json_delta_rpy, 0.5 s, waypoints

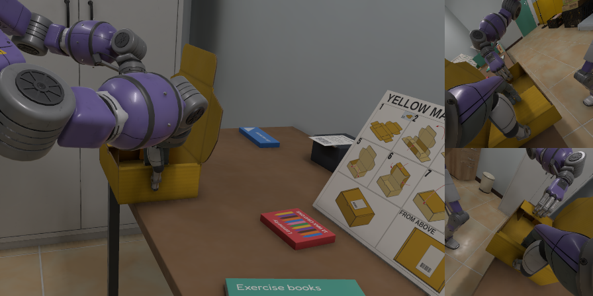R 457 -127 800, 1 1 -100, -2 100 1, 3, tips 16 39 122, 19 57 124, 5 58 124, -12 59 121. L 448 93 844, 1 -1 -100, 1 100 -1, 57, tips 15 -11 124, 21 -82 125, 4 -84 125, -12 -83 122. Base. Camera 233 -993 1172, 37 88 -31, 93 -36 8

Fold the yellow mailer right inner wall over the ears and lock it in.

{"right": {"position": {"x": 0.6, "y": -0.9, "z": -7.4}, "rotation": {"roll": -0.4, "pitch": 0.2, "yaw": -0.2}, "grip": 0.10, "thumb": {"thumb_x": 0.1, "thumb_y": -2.9, "thumb_z": 0.3}, "index": {"index_x": -0.5, "index_y": 2.8, "index_z": 0.4}, "middle": {"middle_x": 0.0, "middle_y": 2.8, "middle_z": 0.4}, "ring": {"ring_x": -0.1, "ring_y": 2.5, "ring_z": 0.3}}, "left": {"position": {"x": -0.7, "y": 1.5, "z": -6.4}, "rotation": {"roll": 0.8, "pitch": 0.5, "yaw": 0.0}, "grip": 0.61, "thumb": {"thumb_x": 0.1, "thumb_y": 0.0, "thumb_z": 0.0}, "index": {"index_x": 0.0, "index_y": -0.1, "index_z": 0.3}, "middle": {"middle_x": 0.1, "middle_y": -2.0, "middle_z": 1.9}, "ring": {"ring_x": -0.1, "ring_y": -0.4, "ring_z": 0.0}}}
